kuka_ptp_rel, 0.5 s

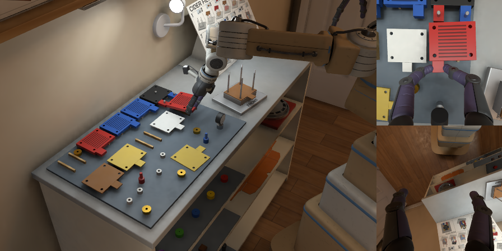R joints 133 10 -116 95 -69 39 84, 387 -133 267, 0 0 -100, 0 100 0, 126, tips 0 -74 146, 0 74 147. L joints 98 55 -121 89 -56 -14 -118, 471 470 50, 31 16 -94, 48 -88 0, 17, tips 0 15 145, 0 -18 145. Torso joints 501. Base. Camera -495 1073 871, 67 -41 -62, -52 -85 0

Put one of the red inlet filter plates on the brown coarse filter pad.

L: PTP_REL {A1 11.73, A2 6.84, A3 3.84, A4 20.19, A5 -13.45, A6 -2.51, A7 6.28}
L: GRIP(2.0)
